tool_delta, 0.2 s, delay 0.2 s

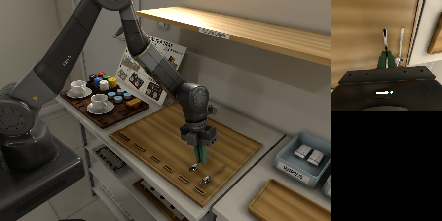R 142 556 603, 20 96 -17, 74 -27 -61, 5. Base. Camera 1459, 2 52 85, 100 -4 0

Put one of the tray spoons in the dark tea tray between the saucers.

R501458467503499467495 B500500500
